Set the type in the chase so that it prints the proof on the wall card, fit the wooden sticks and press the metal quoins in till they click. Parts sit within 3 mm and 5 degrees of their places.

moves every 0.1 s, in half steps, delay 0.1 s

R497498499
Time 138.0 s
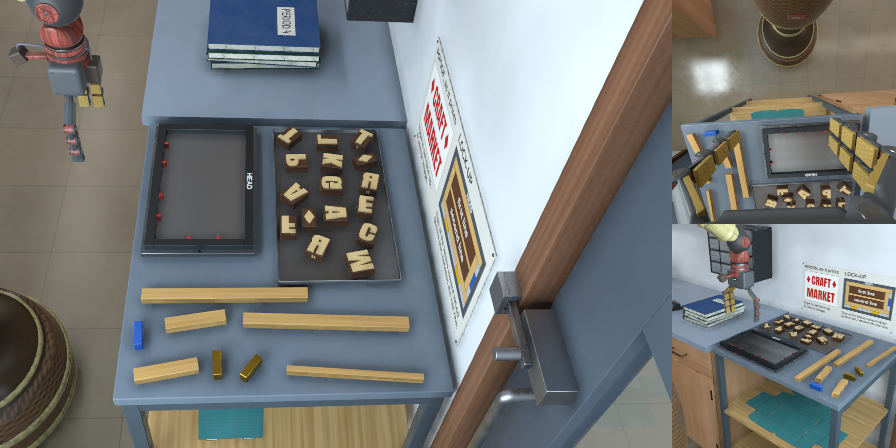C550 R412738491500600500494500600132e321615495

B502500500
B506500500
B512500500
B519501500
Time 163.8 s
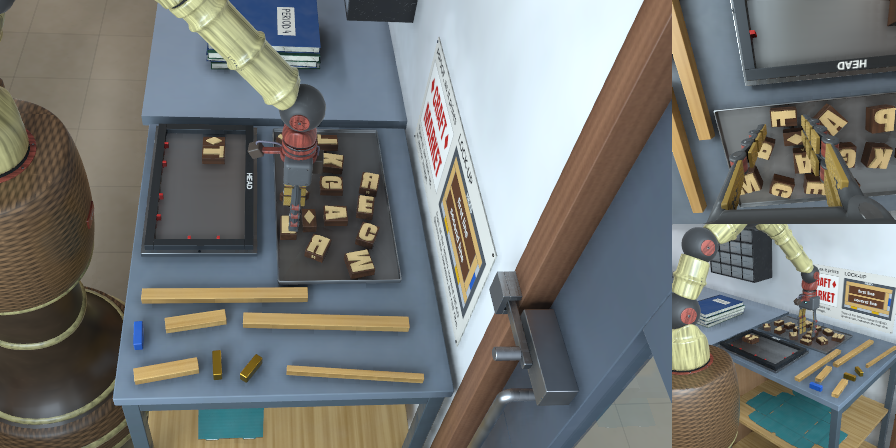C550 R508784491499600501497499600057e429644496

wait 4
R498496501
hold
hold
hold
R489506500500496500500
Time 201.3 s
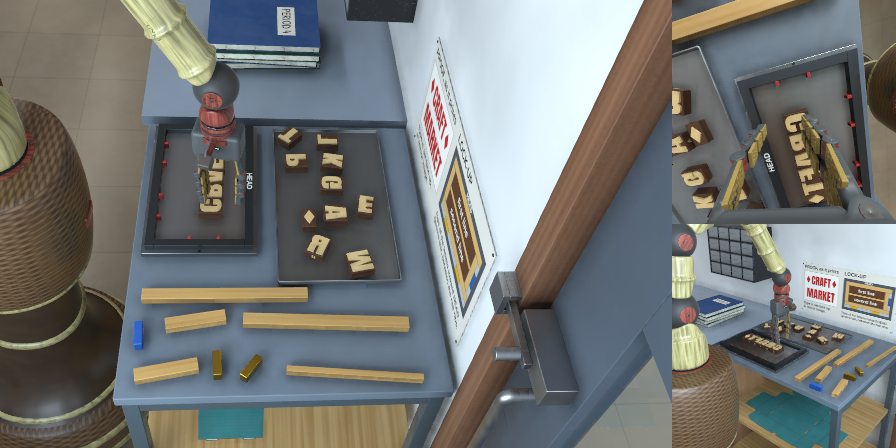C550 R475780497500600500404500527057e408629500

R576498498500578500500
R573498497500578500500
R571496498500578500500
R573494497499578498500
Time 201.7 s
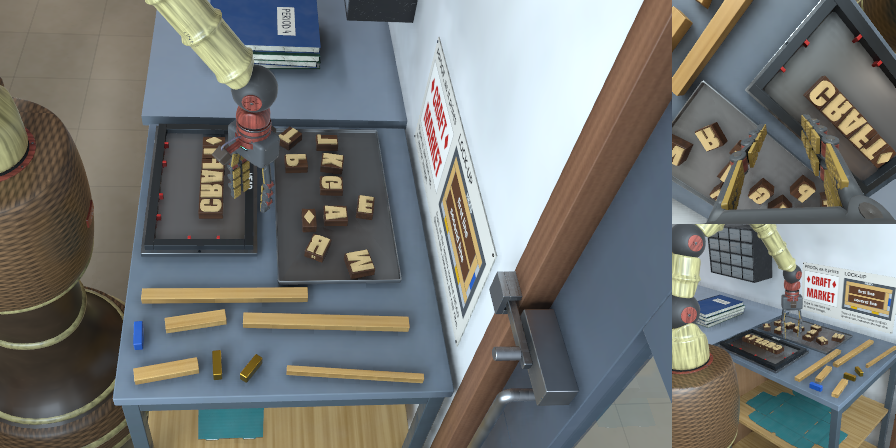C550 R489780497499600500428500569057e415633499

R573496497499578498500
R578498497501574497500
R582502498501566497500
R578508497499550498500
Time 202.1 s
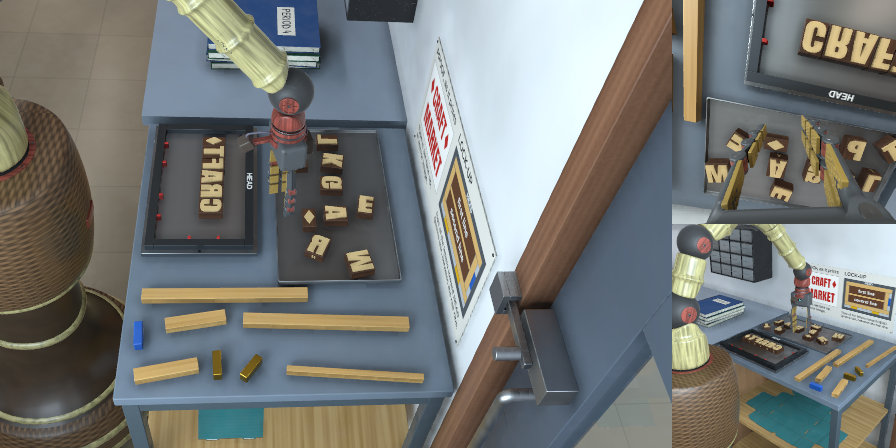C550 R505781497499600500474500596057e425639499

R563510498499530498500
R544508499499512498500
R527502499
R515500499
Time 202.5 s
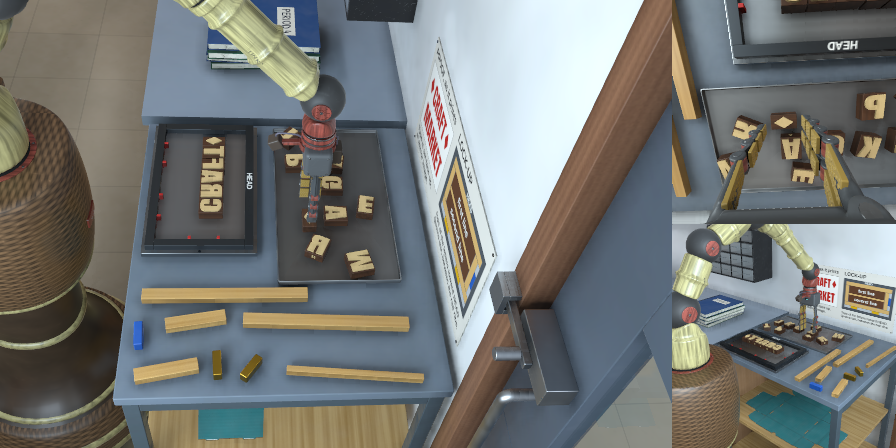C550 R518783497499600500493500600057e434647499

R506500498
hold
R499498498
hold
hold
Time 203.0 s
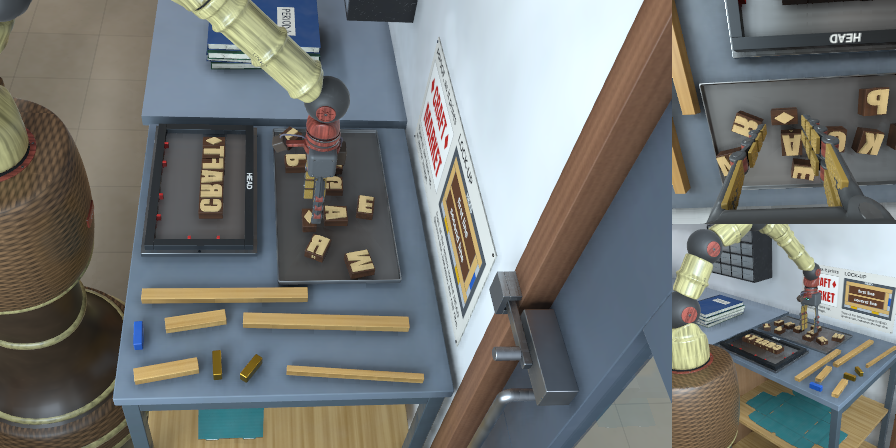C550 R519783497500600500492500600057e435648499

R489506500500498500500
R483516500500496500500
R484526502
R492528501
R496526499
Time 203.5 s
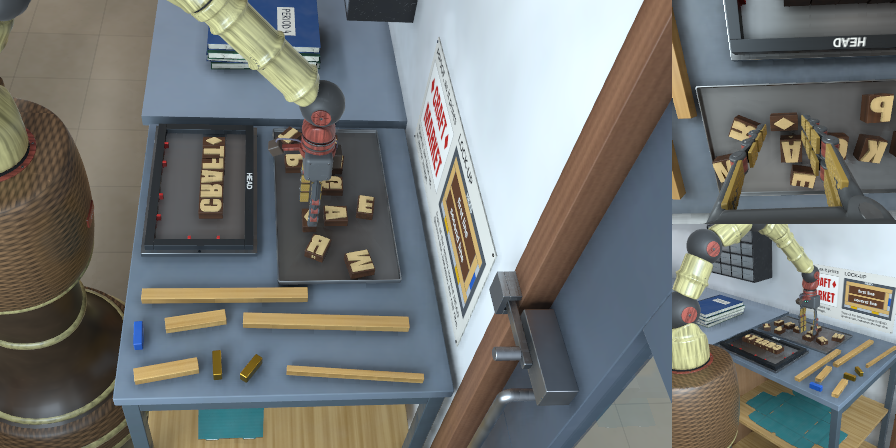C550 R517787497500600500490500600057e435649499

R499520496
R499510496
hold
hold
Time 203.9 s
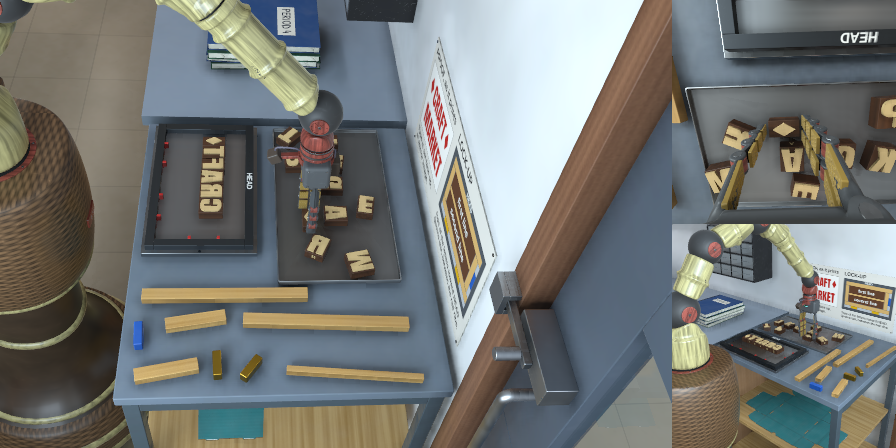C550 R517792496500600500490500600057e437652499

hold
R497498499500500500483
hold
hold
hold
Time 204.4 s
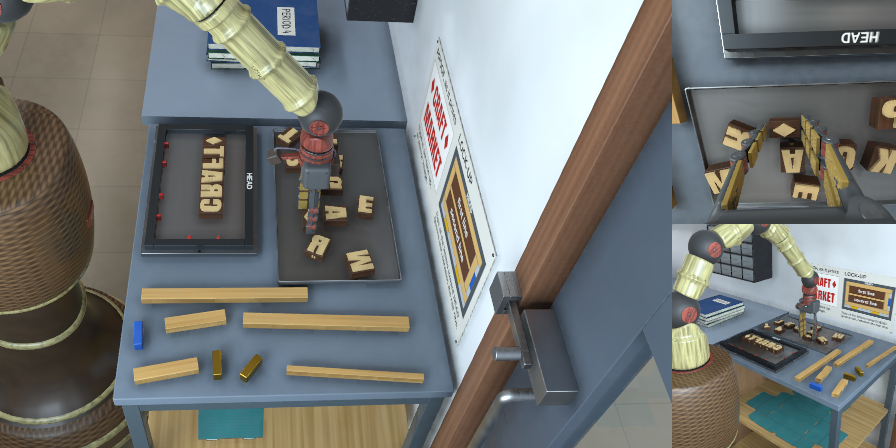C550 R517792496500600499490500600057e437652499

hold
hold
hold
hold
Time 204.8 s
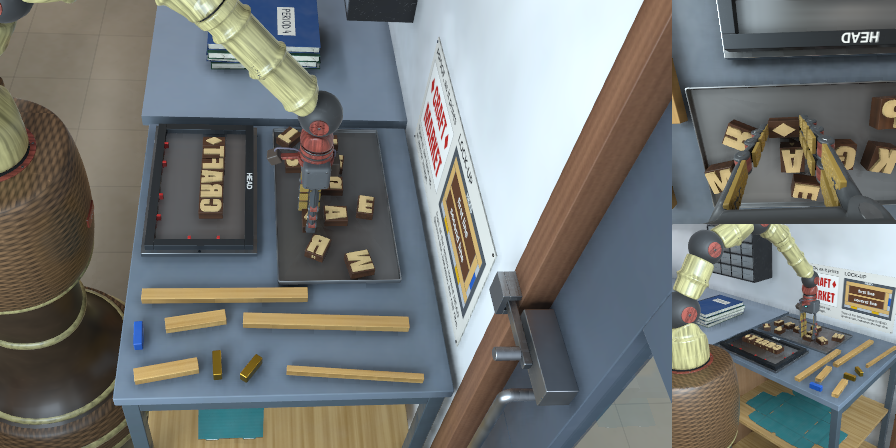C550 R517792496500600499490500600049e437652499

R498492501
R498476501
R496454499502502499500
R482436496502518499500
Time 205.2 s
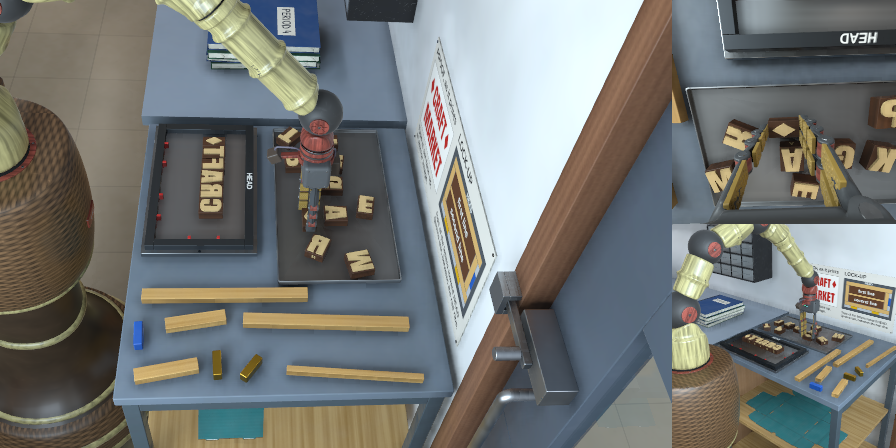C550 R517789497500600500490500600049e435649499

R464430494500538500500
R443450491500558500500
R433476490500572500500
R428496490501578502500
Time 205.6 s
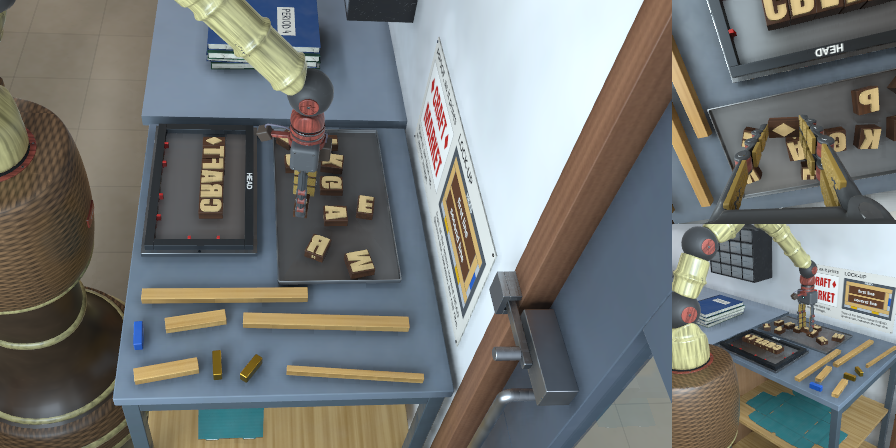C550 R510779496501600500515500599049e428642499

R430500489501578502500
R429498487501578502500
R426498489501580502500
R428496488500580500500
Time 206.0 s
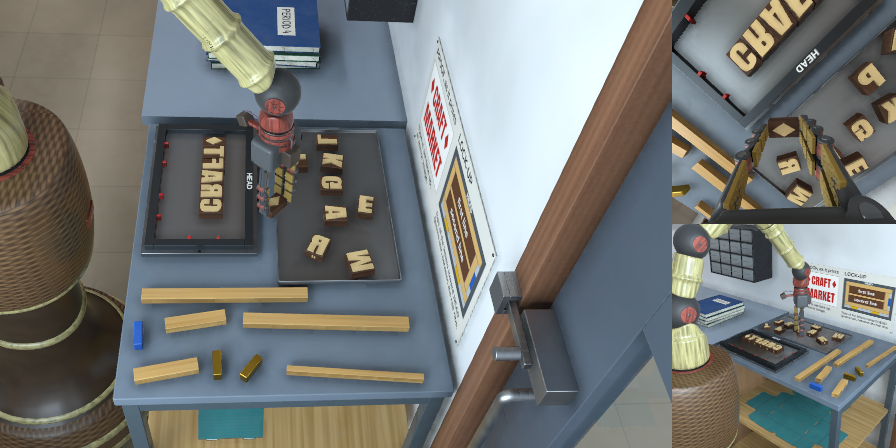C550 R496779493500600500565500576049e419636498

R426498489500578500500
R421500488501574502500
R417502489501566502500
R424506489501544502500
